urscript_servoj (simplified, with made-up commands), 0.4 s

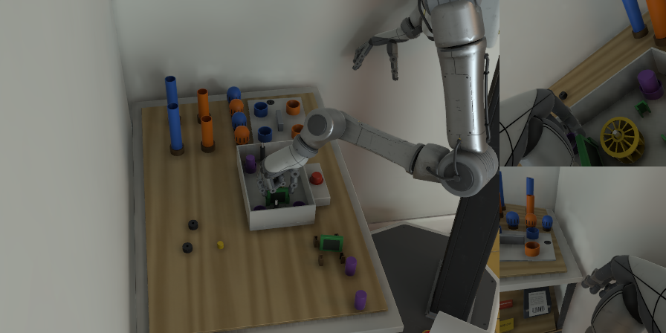R joints -42 19 -27 131 -4 -44 35, 274 -204 900, 5 33 -94, 99 -11 1, 104, tips 9 -10 133, 25 112 135, 7 113 135, -11 113 131. L joints -23 18 -18 115 -20 -66 56, 376 351 866, -2 2 -100, -84 -54 0, 33, tips 13 -16 134, 17 -81 135, 7 -48 68, -11 -47 60. Torso joints 938. Base. Camera -49 1509 2079, 29 -68 -68, -92 -39 -1
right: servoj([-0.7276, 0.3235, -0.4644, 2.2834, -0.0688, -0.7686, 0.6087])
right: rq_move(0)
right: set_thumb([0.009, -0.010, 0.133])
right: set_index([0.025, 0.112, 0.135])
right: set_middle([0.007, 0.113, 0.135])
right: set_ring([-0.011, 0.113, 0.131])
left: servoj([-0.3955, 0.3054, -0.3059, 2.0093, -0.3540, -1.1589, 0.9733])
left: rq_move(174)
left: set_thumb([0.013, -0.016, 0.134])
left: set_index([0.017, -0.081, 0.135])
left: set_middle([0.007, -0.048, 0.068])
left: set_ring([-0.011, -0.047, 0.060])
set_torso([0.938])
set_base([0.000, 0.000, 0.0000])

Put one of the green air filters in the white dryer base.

left: servoj([-0.3988, 0.3040, -0.3076, 2.0097, -0.3573, -1.1571, 0.9739])
left: rq_move(168)
left: set_thumb([0.013, -0.015, 0.134])
left: set_index([0.017, -0.084, 0.135])
left: set_ring([-0.011, -0.046, 0.060])
